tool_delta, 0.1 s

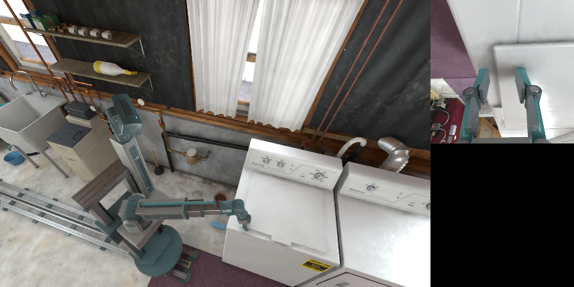R 222 1296 478, 33 94 -11, 31 0 95, 37. Base. Camera 2253, 1 74 68, 100 -1 0

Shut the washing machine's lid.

R506499515502500500499 B500500500
